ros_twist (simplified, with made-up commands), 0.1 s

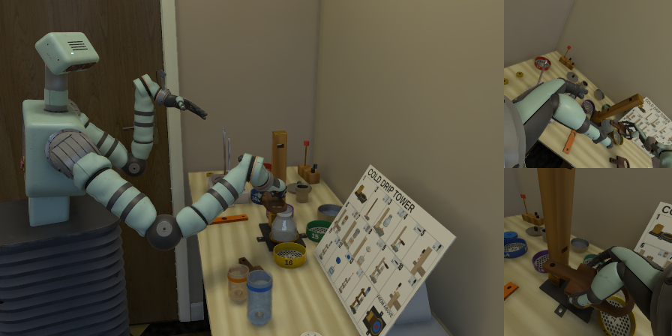R 606 -300 959, 7 52 -85, 99 -15 -1, 39, tips 13 4 104, 13 73 105, 5 38 53. L 483 47 1166, 24 -94 -25, -86 -33 40, 81, tips 13 10 103, 18 -89 104, 3 -90 105. Base. Camera -35 -1525 1570, 40 85 -35, 91 -42 0

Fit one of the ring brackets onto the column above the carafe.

right_twist: {linear: {x: 0.115, y: -0.088, z: -0.010}, angular: {x: 0.18, y: -0.03, z: -0.38}}
right_gripper: {position: 0.023}
right_thumb: {thumb_x: 0.000, thumb_y: 0.000, thumb_z: 0.000}
right_index: {index_x: 0.000, index_y: 0.000, index_z: 0.000}
right_middle: {middle_x: 0.000, middle_y: 0.000, middle_z: 0.000}
left_twist: {linear: {x: -0.001, y: -0.003, z: 0.000}, angular: {x: 0.00, y: 0.00, z: 0.00}}
left_gripper: {position: 0.081}
left_thumb: {thumb_x: 0.000, thumb_y: 0.000, thumb_z: 0.000}
left_index: {index_x: 0.000, index_y: 0.000, index_z: 0.000}
left_middle: {middle_x: 0.000, middle_y: 0.000, middle_z: 0.000}
cmd_vel: {linear: {x: 0.000, y: 0.000}, angular: {z: 0.00}}
